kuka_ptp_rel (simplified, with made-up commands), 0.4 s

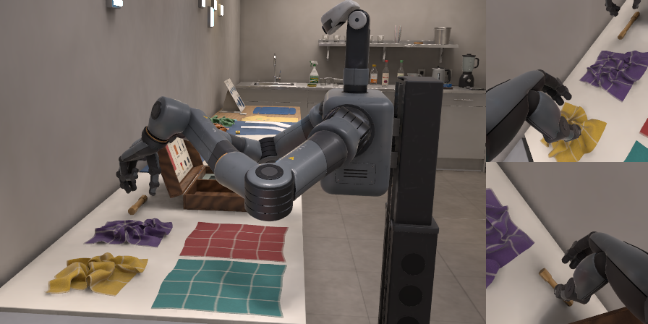R joints 44 29 -29 92 20 -86 22, 690 -175 999, 5 -25 -97, 98 20 0, 41, tips 17 18 123, 26 76 125, 6 76 125, -13 40 67. L joints 36 66 -27 124 61 -76 35, 569 197 1051, -1 -1 -100, -94 34 1, 49, tips 17 -14 124, 27 -80 125, 6 -80 124, -13 -40 66. Torso joints 663. Base. Camera 118 1498 1415, 15 -97 -21, -99 -15 1

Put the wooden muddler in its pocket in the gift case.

R: PTP_REL {A1 2.09, A2 -2.28, A3 -4.43, A4 -13.92, A5 -5.42, A6 7.83, A7 3.14}
R: GRIP(42.3)
L: PTP_REL {A1 -0.05, A2 0.03, A3 0.04, A4 0.02, A5 0.02, A6 0.03, A7 -0.01}
L: GRIP(49.7)
